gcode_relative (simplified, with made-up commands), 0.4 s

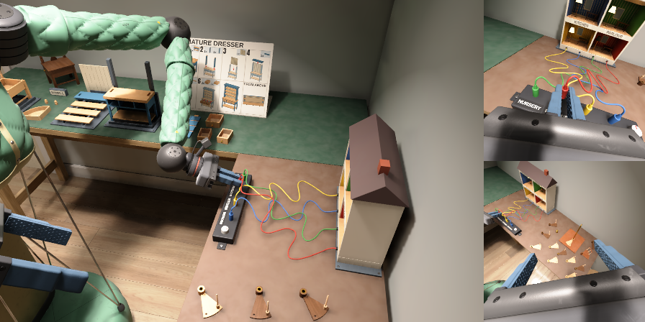R 619 -331 1249, 67 35 -65, 68 -65 34, 110. L 695 257 855, 91 13 -40, 14 -99 0, 11. Base. Camera 873 -541 1595, -16 76 -63, 98 19 -1

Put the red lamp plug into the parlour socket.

T1 G91 G1 X-0.1 Y-0.5 Z-0.1
T2 G91 G1 X-0.9 Y-0.2 Z-9.2 A0.2 B-2.0 C0.5 S0.4
